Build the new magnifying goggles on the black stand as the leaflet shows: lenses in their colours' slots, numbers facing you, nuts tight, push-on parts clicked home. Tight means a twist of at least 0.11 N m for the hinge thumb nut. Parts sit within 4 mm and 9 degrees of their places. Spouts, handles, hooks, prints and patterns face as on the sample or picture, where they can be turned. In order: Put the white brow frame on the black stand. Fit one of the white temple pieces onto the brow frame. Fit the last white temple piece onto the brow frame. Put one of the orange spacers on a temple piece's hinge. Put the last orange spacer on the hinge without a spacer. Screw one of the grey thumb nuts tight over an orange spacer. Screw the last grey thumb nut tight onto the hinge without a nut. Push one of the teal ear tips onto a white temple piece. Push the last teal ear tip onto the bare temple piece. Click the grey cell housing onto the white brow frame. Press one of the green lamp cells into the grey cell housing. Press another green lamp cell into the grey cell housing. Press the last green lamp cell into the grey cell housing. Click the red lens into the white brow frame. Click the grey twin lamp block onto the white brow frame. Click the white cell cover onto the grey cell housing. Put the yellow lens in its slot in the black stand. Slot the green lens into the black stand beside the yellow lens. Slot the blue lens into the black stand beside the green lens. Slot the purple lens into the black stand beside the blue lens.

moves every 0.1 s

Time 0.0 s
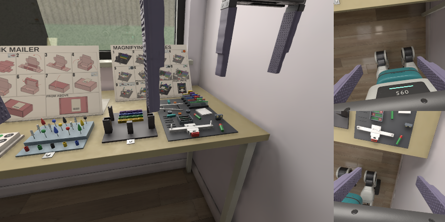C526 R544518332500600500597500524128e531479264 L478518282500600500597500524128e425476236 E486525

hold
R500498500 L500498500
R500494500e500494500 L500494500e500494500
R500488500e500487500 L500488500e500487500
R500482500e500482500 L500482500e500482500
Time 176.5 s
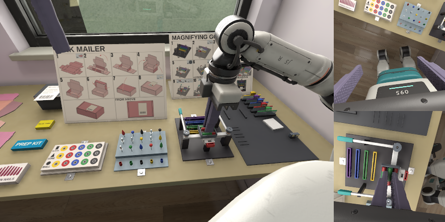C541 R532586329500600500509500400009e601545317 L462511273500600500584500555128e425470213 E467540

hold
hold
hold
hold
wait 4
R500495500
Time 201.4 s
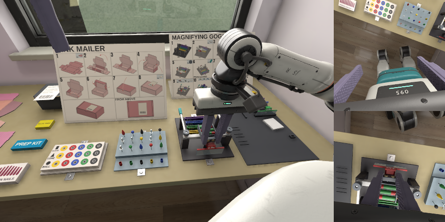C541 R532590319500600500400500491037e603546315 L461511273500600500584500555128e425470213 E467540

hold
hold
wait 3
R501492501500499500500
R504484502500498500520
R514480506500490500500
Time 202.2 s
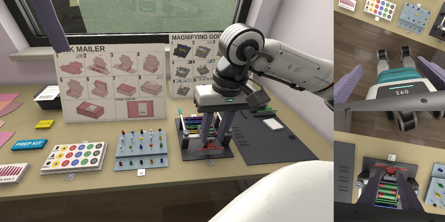C541 R533587320500600500401500489038e603546316 L462511273500600500584500555128e425470213 E467540

R527481512500482500500
R538489517500474500500
R545497520500469500500
R548500522500467500500
R548500522500466500500
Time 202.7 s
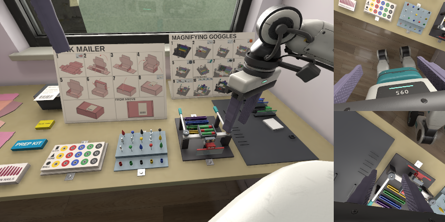C541 R551582328500600500414500449058e619534297 L461511273500600500584500555128e425470213 E467540

R548500522501466500500
R549500522501466500500e512488470
R549500522501466499500
R548501522500466499500
R548500521500466499500
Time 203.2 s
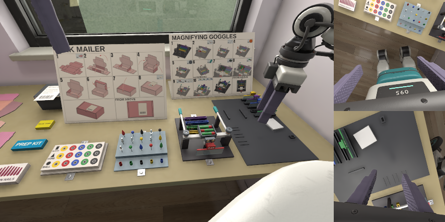C541 R577582340500600500461500408058e625527282 L462511273500600500584500555128e425470213 E467540

R548501521501466500500
R546507521501467500500
R542516520501470499500
R530529514500479499500
R516537508500488499500e500504502
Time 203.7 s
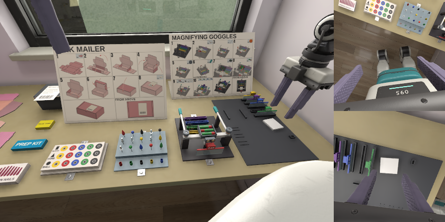C541 R603589351499600499520500402058e625527280 L461512273500600500584500555128e425470213 E467540

R505533503501494499500e501505500
R500523501
R499511500
hold
R500500500
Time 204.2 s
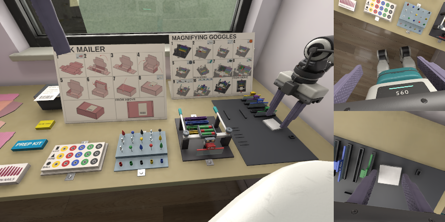C541 R605600352500600500525500403058e626528280 L462512273500600500584500555128e425470213 E467540

hold
R500501500
R500504500501500500500
R499508499502500500500
R499510499
R500510500
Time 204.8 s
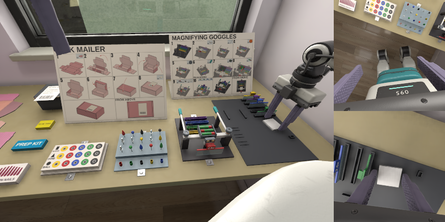C541 R604603352500600502525502403058e626528279 L461512273500600500584500555128e425470213 E467540

R501508500499501500500
R500505500498501500500
R500502500498500500500
hold
hold
R499500500500500500460
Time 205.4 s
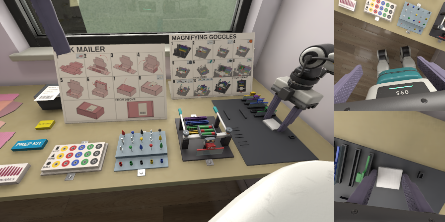C541 R605605352500600500525500403058e626528280 L462512273500600500584500555128e425470213 E467540

R500500500500500500460
R500500500500500500460
R500500500500500500460
R500500500500500500490
R500500500500500500490
R500500500500500500490
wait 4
R500492500
R500482500
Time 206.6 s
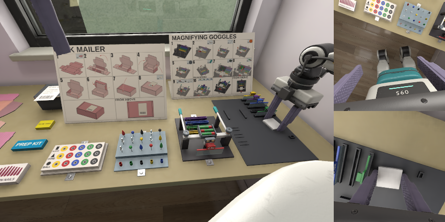C541 R605604352500600500525500403053e625528280 L462512273500600500584500555128e425470213 E467540

R500469500
R497460499500498500500
R486458496500492500500
R474463492500486500500
R461477488500479500500e498507509
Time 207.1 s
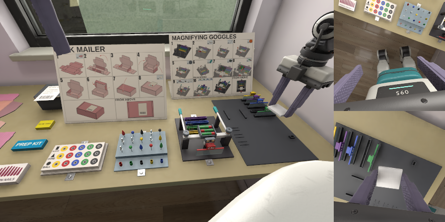C541 R599584350500600501535500407053e625527280 L462512273500600500584500555128e425470213 E467540

R453491485499474500500
R450498485499472500500
R449500484499472500500
R448501484499472501500
R448501484499472501500
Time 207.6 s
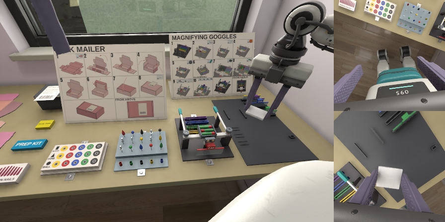C541 R572581342501600500577499437053e622532290 L462512273500600500584500555128e425470213 E467540

R449500484500472501500
R449500484500472500500
R449500485499472500500
R449501485499472501500
R453501486499474501500
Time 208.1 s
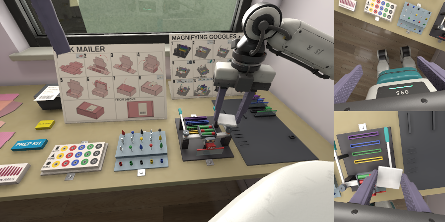C541 R544582333501600500599499485053e609541310 L462512273500600500584500555128e425470213 E467540

R460501488500478500500e468512530
R474507492500486500500
R487511496500493501500
R496509498
hold
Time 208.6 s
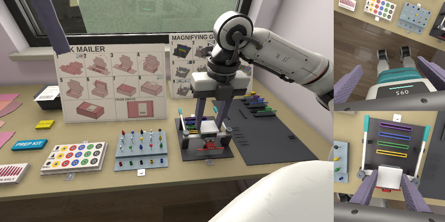C541 R531585329500600500600500509053e600545318 L462512273500600500584500555128e425470213 E467540

hold
hold
R500500500501501498500
R499502499504503496500e495499505
R499503499505503496500
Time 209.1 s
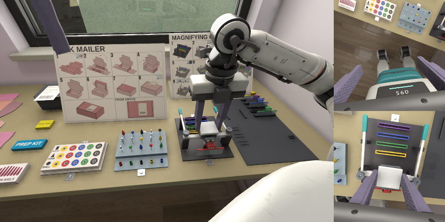C541 R531586329503600503600497507053e599545319 L461512273500600500584500555128e425470213 E467540

R500503500503501498500
R501503501
R502502502
R502501502500500502500
R502501502500500504500
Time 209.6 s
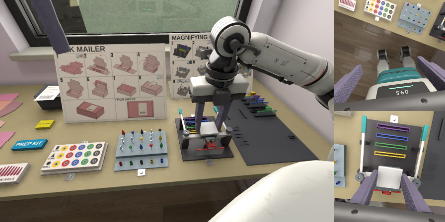C541 R531587329503600505600497506053e599545319 L462512273500600500584500555128e425470213 E467540

R501501501498499504500
R500502501496498502500
R500502501496498499500
R499502500497499499500
R499502500
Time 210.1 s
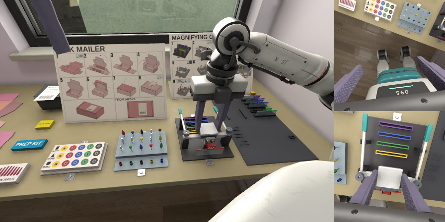C541 R531587329501600499600500509053e601545318 L462512273500600500584500555128e425470213 E467540

R500504500
R500506500
R500508500
R500510500
R500512500
